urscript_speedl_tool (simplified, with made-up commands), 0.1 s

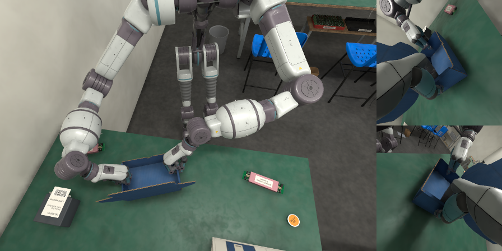R -307 878 216, 3 98 -19, 99 0 13, 0, tips 23 49 152, 24 73 154, 9 55 79. L -65 873 267, 11 93 -35, 96 -1 28, 0, tips 22 -46 151, 25 -69 153, 9 -55 79. Base. Camera 930, -2 86 50, 100 2 0

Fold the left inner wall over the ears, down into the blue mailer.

right: speedl(in_tool([0.000, 0.000, 0.000, 0.00, 0.00, 0.00]), a=5)
right: rq_move(255)
right: set_thumb([0.000, 0.000, 0.000])
right: set_index([0.000, 0.000, 0.000])
right: set_middle([0.000, 0.000, 0.000])
left: speedl(in_tool([0.020, -0.004, 0.042, 0.00, 0.00, 0.00]), a=5)
left: rq_move(255)
left: set_thumb([0.004, 0.016, 0.007])
left: set_index([0.002, -0.022, 0.005])
left: set_middle([0.000, -0.010, -0.008])
set_base([0.000, 0.000, 0.00])
